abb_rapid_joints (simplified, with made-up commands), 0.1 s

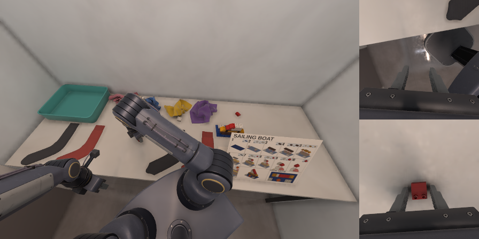R joints -34 78 -31 77 20 37 88, 523 -22 18, 0 1 -100, -99 -16 0, 46. L joints -29 14 -25 137 -26 35 -27, 293 199 201, 0 0 -100, -80 -60 0, 44. Torso joints 588. Base. Head -33 55. Camera 34 -38 811, 49 -31 -82, -54 -84 0
T_ROB_R: MoveAbsJ [-34.2,77.8,-30.5,77.4,20.0,37.3,88.3], v10, fine, tool0;
T_ROB_R: g_MoveTo 45.6;
T_ROB_L: MoveAbsJ [-29.0,13.7,-24.8,136.8,-25.6,35.0,-26.5], v10, fine, tool0;
T_ROB_L: g_MoveTo 43.9;
Set_torso [587.6];
Set_base [0.0,0.0,0.0];
Set_head [-32.6,54.7];

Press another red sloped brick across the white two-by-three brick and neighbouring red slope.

T_ROB_R: MoveAbsJ [-34.3,77.8,-30.5,77.4,20.0,37.3,88.3], v10, fine, tool0;
Set_base [0.0,-0.1,0.0];
Set_head [-32.5,54.7];
